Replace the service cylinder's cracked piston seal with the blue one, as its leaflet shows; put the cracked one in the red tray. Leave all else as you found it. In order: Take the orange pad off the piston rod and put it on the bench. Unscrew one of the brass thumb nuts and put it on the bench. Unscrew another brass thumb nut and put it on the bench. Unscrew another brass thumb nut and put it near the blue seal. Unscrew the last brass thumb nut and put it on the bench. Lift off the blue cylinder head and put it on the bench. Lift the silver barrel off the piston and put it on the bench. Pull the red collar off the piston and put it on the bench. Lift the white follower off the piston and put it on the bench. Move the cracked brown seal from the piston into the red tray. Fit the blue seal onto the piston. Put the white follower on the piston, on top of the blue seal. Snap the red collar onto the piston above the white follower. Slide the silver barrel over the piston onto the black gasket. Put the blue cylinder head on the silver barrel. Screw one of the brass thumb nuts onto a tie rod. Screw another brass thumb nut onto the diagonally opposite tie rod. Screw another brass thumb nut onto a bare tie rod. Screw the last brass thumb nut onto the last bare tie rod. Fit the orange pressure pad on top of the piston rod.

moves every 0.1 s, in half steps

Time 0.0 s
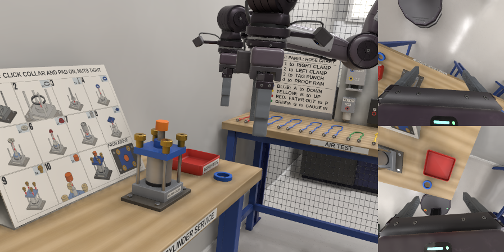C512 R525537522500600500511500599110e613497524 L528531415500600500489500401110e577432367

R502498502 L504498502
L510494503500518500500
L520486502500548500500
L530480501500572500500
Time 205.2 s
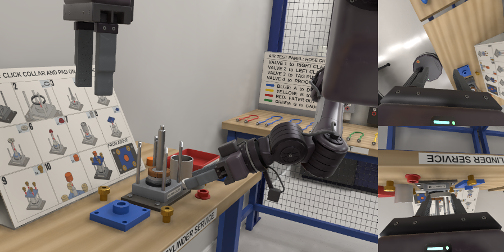C512 R504573455418550527469500405048e591521504 L467515378500600500447500585062e488437308

R506558503500522500500e517556439
R504544502500514500500e520534460
R502534502e522520476
R500520502e517508489
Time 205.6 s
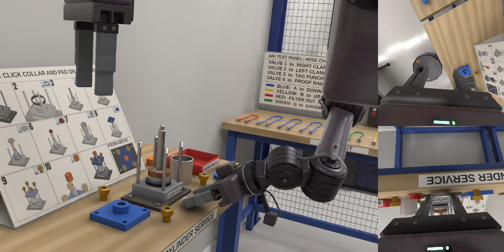C512 R504582455420550534461500408048e595529494 L467515378500600500447500585062e488437308

hold
R502500500
hold
R502500500500500500510
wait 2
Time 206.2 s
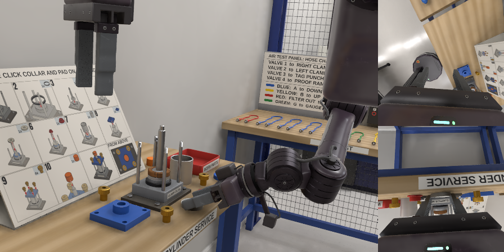C512 R504582455420550534461500408048e596530493 L467515378500600500447500585062e488437308

hold
R502498500
R502488500
R502474500500498500500e510498505
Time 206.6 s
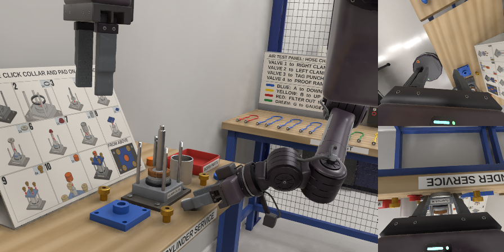C512 R504581455420550534461500408058e596530494 L467515378500600500447500585062e488437308

R499460512500480500500e534464545
R498450528500456502500e553406599
R496448542500442502500
R500456550500438500500
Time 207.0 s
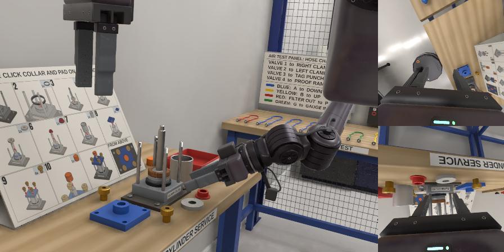C512 R502571460414549511487500401058e606512510 L467515378500600500447500585062e488437308

R498466548500438500500
R489474537498444498500
R474486522498458498500
R460500500498478498500
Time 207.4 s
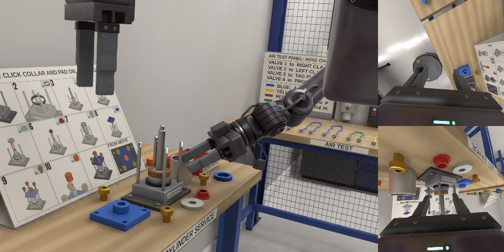C512 R499566469416549477526500404058e612492520 L467515378500600500447500585062e488437308

R449508487
R447510483
R451508484
R465508487
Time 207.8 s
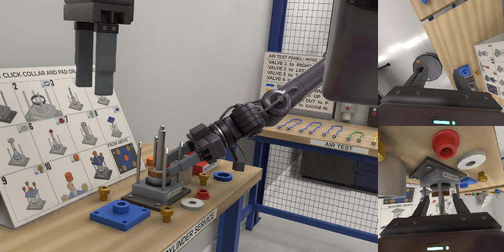C512 R487568466417550474529500404058e603498519 L467515378500600500447500585062e488437308

R479504492
R492500497
hold
hold
R502498500500500500460
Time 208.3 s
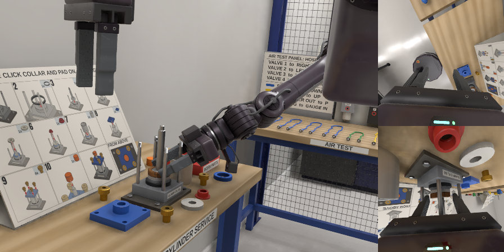C512 R484569465417550474529500404058e600500519 L467515378500600500447500585062e488437308

R500500498500500500460
R500500498500500500460
R502498500
R504498500500500500460
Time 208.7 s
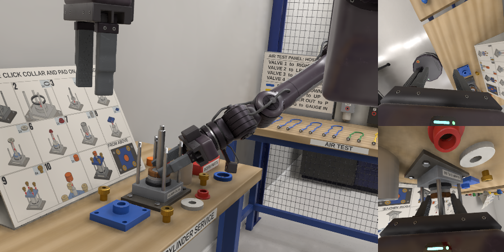C512 R484569465417550474529500404048e600500519 L467515378500600500447500585062e488437308

R502498500500500500490
R502498498500500500490
R502498500500500502490
hold
hold
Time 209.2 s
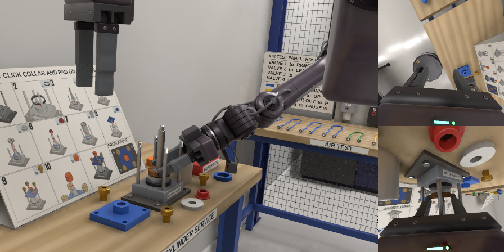C512 R484569465417549474529500404048e600500519 L467515378500600500447500585062e488437308

hold
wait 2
R502486498
R502472498
R502458500
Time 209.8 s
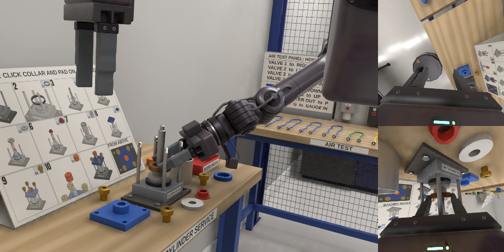C512 R484565465417550474529500404048e601499519 L467515378500600500447500585062e488437308

R502450500
R502444500
R502440500
R502438498
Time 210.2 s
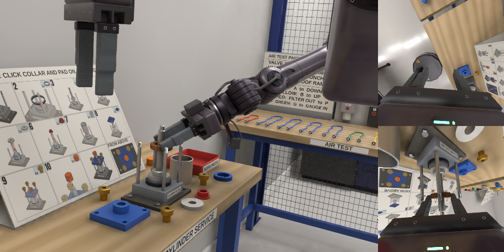C512 R485553465417549474529500404048e603493521 L467515378500600500447500585062e488437308

R502436500
R500436500
R501440506500502500500
R513456535500514500500
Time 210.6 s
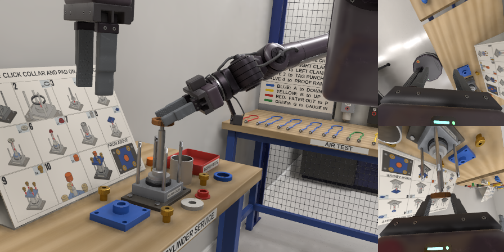C512 R485539466416549476527500404048e606488522 L467515378500600500447500585062e488437308

R522474570500524500500
R528500591500530500500
R531526601500534500500
R531540603502534500500
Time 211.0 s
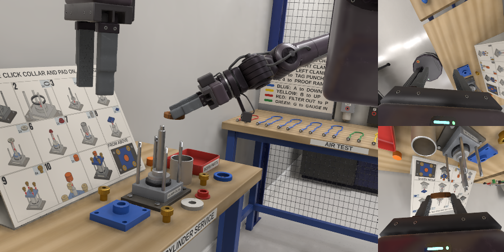C512 R490540484414550493507499400048e616482522 L467515378500600500447500585062e488437308

R531546601502534500500
R531548597500534500500
R531552597500534500500
R532554595500534500500e496506500
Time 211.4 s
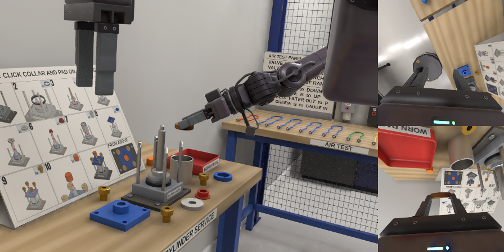C512 R498553509415550519478499402048e620481520 L467515378500600500447500585062e488437308

R530558589500532500500
R525558575502530500500
R521556556502526500500
R513544533500518500500
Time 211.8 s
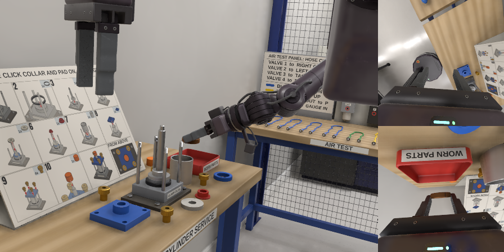C512 R502565524421550536459500409048e617485520 L467515379500600500447500585062e488437308

R507530513500512500500
R504514502
hold
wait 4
R500498498
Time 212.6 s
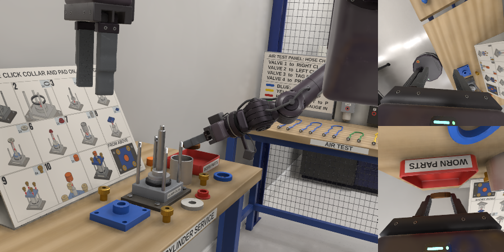C512 R503569525423550539455500411048e616488520 L467515378500600500447500585062e488437308

hold
R500498498
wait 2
R502522498
R502544498
R502548498500498500500
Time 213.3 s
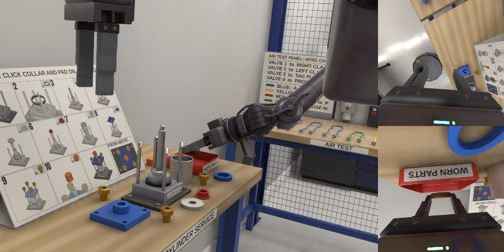C512 R503572525423550539455500411048e614491520 L467515378500600500447500585062e488437308

R500538500
R502530498
R504520498
R502508498
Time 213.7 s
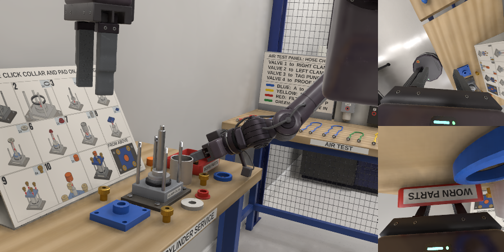C512 R503581525422550538456500410048e611495519 L467515378500600500447500585062e488437308

hold
hold
R502498498500500500512
hold
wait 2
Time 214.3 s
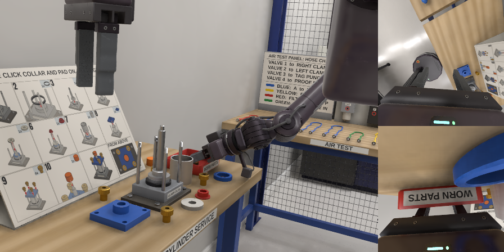C512 R503581525422550538456500410048e611495519 L467515378500600500447500585062e488437308

hold
hold
R500482500
R500450500
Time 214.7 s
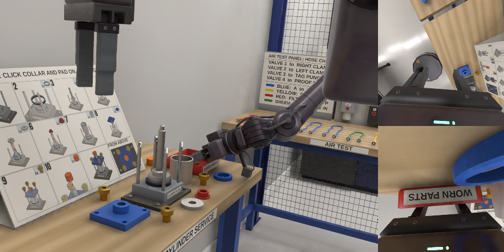C512 R503580525422550538456500410060e612495519 L467515378500600500447500585062e488437308

R513438487500492500500
R535454467500476500500
R550476452500466502500
R557492447500462502500
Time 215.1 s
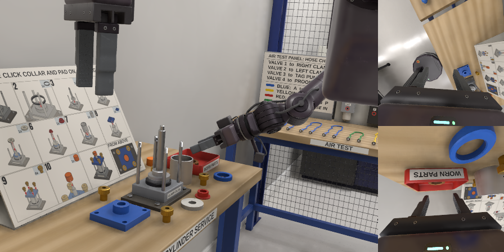C512 R509570519417550526470500405060e621484519 L467515378500600500447500585062e488437308

R559502445500462500500
R559508443500462500500
R555512447500464500500
R548514454500468500500
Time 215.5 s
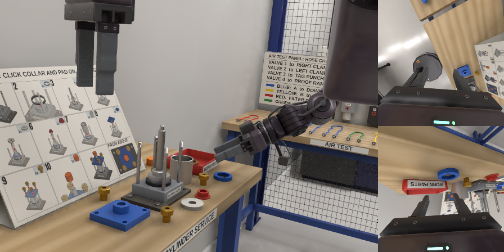C512 R520571508414550504495500400060e627477518 L467515378500600500447500585062e488437308

R537516465500476502500
R522518478500484500500
R509512491500490500500
R502504496
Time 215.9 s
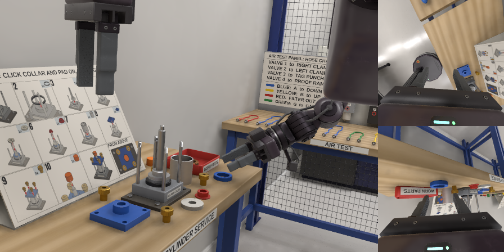C512 R527575502414550490511500401060e627477518 L467515378500600500447500585062e488436308

hold
hold
R492516499
R484534501
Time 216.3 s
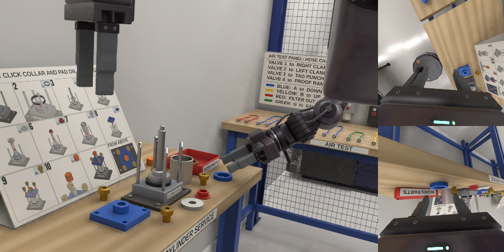C512 R526577502414550489512500401060e627478518 L467515378500600500447500585062e488436308

R488532501
R496522500
R500510498
R502502498
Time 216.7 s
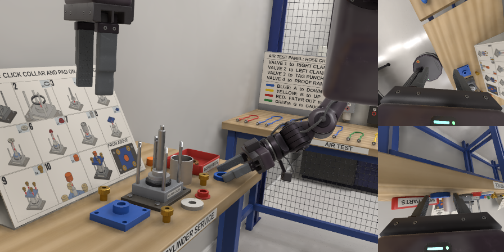C512 R524582502414550489512500401060e624483518 L467515379500600500447500585062e488437308

hold
hold
R500498500500500500483
hold
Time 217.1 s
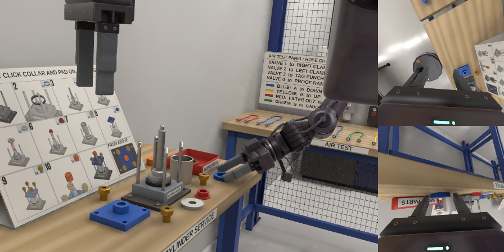C512 R524582502414550489512500401060e624483518 L467515378500600500447500585062e488437308

hold
hold
hold
hold
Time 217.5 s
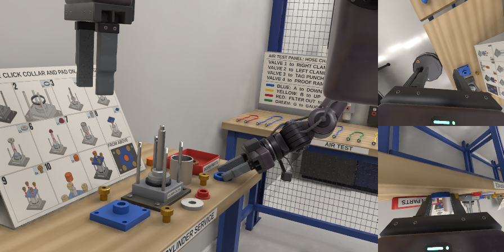C512 R524582502414550489512500401046e624483518 L467515378500600500447500585062e488437308

hold
hold
R502488498
R500472496
R489448487502496500500
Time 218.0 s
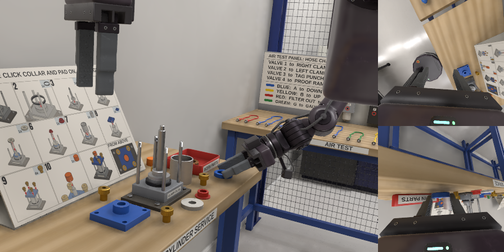C512 R525580502414550489512500401044e625481518 L467515379500600500447500585062e488437308

R476430474500494502500
R463424463500494502500
R456428454500494502500
R450432449500492502500
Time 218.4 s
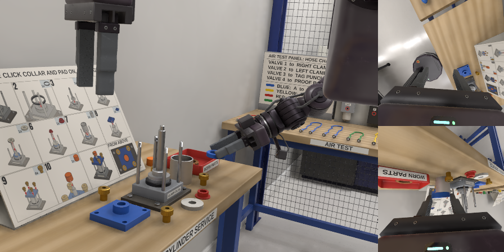C512 R518566496414549486516500401044e627475518 L467515378500600500447500585062e488436308

R449436447500492502500
R447438447500494502500
R447440445500494502500
R445440443498492504500
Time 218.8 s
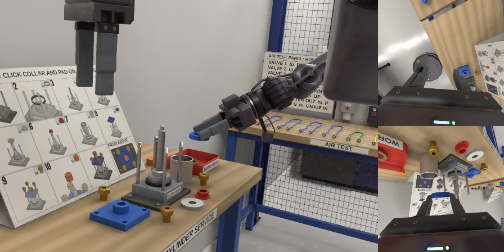C512 R504550483414548481522500402044e625477519 L467515378500600500447500585062e488436308

R445444445500492502500e459520512
R443448443500494502500
R441454442500494502500
R449478447500494502500
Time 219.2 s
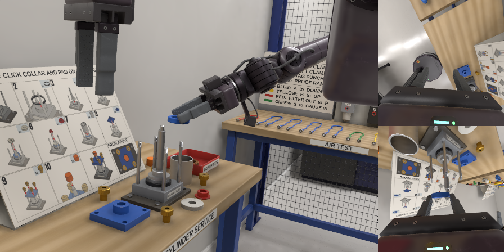C512 R491539471415546476527500404044e614482522 L467515378500600500447500585062e488437308

R458504456500494502500
R478534474
R495556491
R504564500
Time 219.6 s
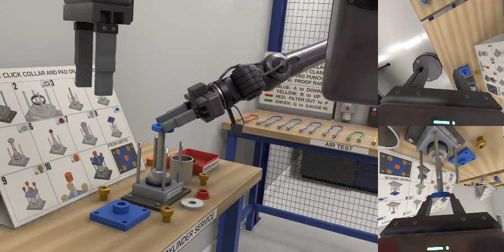C512 R485545465415546474530500404045e606490522 L467515378500600500447500585062e488437308

R504566500
R502564500
R502562500500500500497
R502548500500500500506
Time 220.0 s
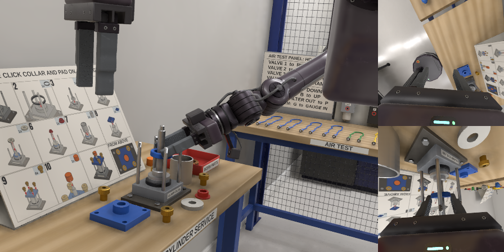C512 R485560465415545474530500404047e603496520 L467515378500600500447500585062e488437308

R504534498
R504516498
hold
hold
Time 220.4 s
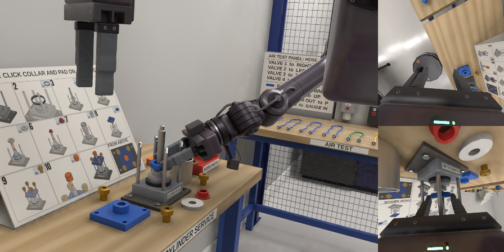C512 R485565465415546474530500404048e602499519 L467515378500600500447500585062e488437308

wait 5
R502500500
hold
hold
hold
R502500500
R502504500
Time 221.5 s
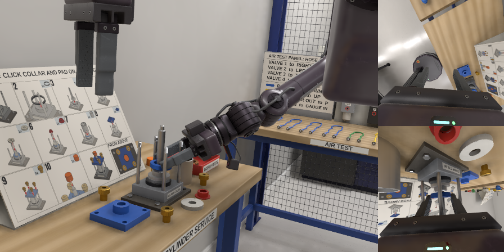C512 R485565465415546474530500404048e602499519 L467515378500600500447500585062e488437308

R502506500
R502506498e492500501
R502506498
R500502500
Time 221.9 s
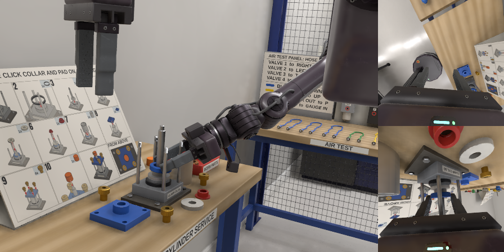C512 R485566465415545474530500404048e601499519 L467515378500600500447500585062e488437308

R500502500
R498502500
hold
R498502500
hold
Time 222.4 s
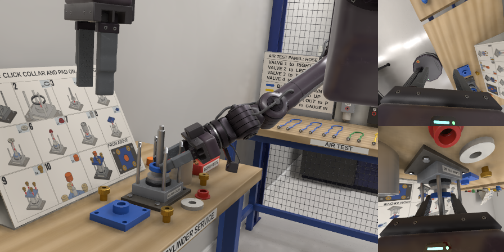C512 R485566465415545474530500404048e601499519 L467515378500600500447500585062e488437308

R498504500502500496500
R500506500503500492500
R500508500503502492500
R502510500503502494500
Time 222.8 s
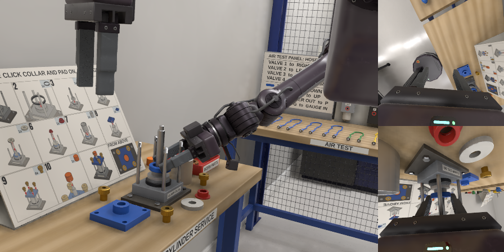C512 R485566465416548474529500404048e600499519 L467515378500600500447500585062e488437308

R502514500
R502516500
R502520500
R500500500500500500500
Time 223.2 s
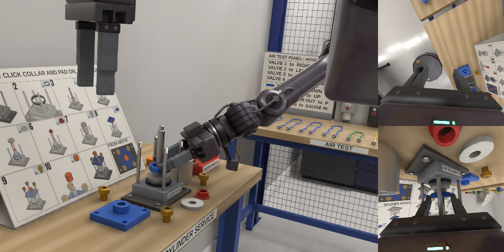C512 R485566465416548474529500404048e600499519 L468515378500600500447500585062e488437309

R500500500500500496500
hold
hold
R504498500
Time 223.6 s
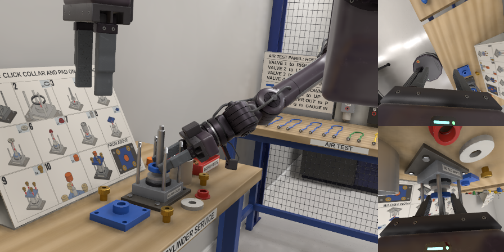C512 R484567465417549474529500404048e600499519 L467515378500600500447500585062e488437308

hold
hold
hold
R502504498502500498500
R504508498
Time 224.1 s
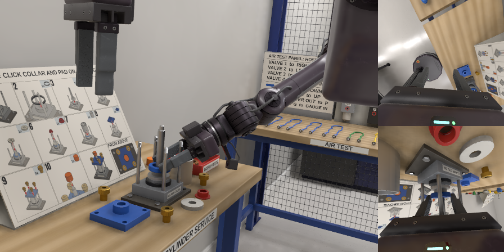C512 R484567465417549475529500404048e600499519 L467515378500600500447500585062e488437308

R504512500
R504516500
R502514500
R504504500
